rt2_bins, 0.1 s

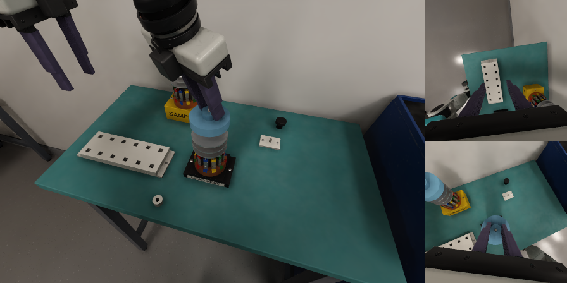R 456 35 211, 25 -23 -94, -68 -74 0, 30. L 523 340 228, 0 0 -100, 98 -19 0, 60. Base. Head 5 49. Camera 148 7 462, 66 5 -75, 8 -100 0

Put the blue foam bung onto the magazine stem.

0 127 128 124 128 128 128 215 128 128 128 128 128 128 136 128 128 128 128 128
